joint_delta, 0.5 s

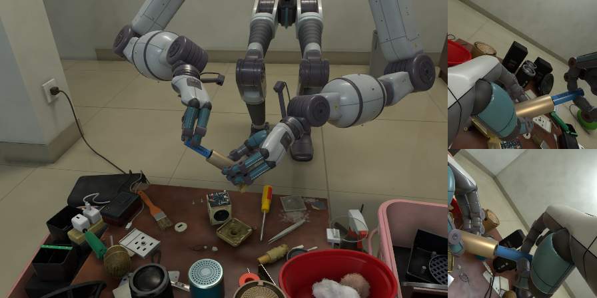R joints 55 43 -32 124 0 -50 24, 760 -184 232, 53 -12 -84, 78 47 42, 2, tips 25 42 133, 28 72 135, 9 56 79. L joints 57 26 -45 107 6 -28 95, 734 -96 167, 19 -88 -44, -98 -21 0, 24, tips 22 -34 153, 29 -80 154, 6 -77 154. Torso joints 91. Camera 1415 37 648, -83 -18 -53, -18 98 -4

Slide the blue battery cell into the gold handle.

R500495496500498494498498t502520489i503481488m500500500 L500500500500500500500485t504464487i500522491m500514493
